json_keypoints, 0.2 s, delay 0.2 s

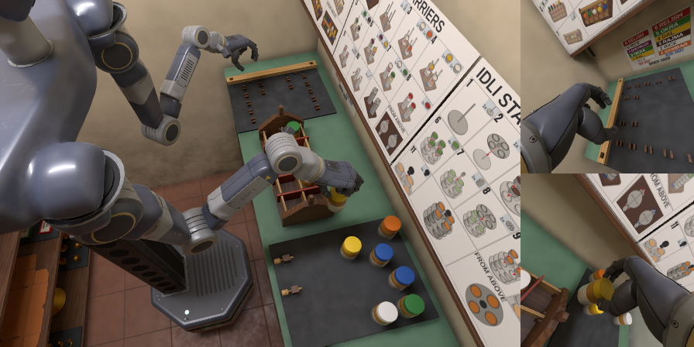R 546 -145 225, 14 -17 -98, 99 -1 14, 40, tips 15 20 124, 24 75 125, 6 75 125, -10 42 56, -22 42 51. L 425 457 191, 26 5 -96, -84 -47 -25, 45, tips 15 -17 124, 24 -77 125, 6 -77 125, -10 -41 66, -22 -39 59. Base. Camera 308 -485 944, 6 52 -85, 97 -22 -6
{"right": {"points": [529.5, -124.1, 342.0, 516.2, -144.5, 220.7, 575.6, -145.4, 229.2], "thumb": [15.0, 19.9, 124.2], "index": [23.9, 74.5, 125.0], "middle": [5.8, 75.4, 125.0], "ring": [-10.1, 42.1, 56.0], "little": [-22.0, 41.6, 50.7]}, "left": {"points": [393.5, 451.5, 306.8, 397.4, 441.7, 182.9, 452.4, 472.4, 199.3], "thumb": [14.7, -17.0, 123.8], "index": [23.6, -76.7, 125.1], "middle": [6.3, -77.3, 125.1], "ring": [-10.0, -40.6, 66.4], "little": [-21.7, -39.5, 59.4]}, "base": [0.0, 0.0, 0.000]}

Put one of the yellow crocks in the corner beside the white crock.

{"right": {"points": [512.1, -51.9, 329.0, 505.9, -72.4, 208.8, 550.9, -72.9, 215.1], "thumb": [15.9, 33.3, 121.8], "index": [23.3, 68.5, 124.0], "middle": [5.6, 69.2, 123.6], "ring": [-10.6, 41.6, 56.6], "little": [-21.7, 41.5, 50.6]}, "left": {"points": [393.3, 451.9, 306.7, 397.1, 442.1, 182.8, 452.3, 472.9, 199.3], "thumb": [14.8, -16.7, 123.8], "index": [23.6, -76.8, 125.0], "middle": [6.3, -77.4, 125.1], "ring": [-10.0, -40.7, 66.5], "little": [-21.5, -39.5, 59.5]}}
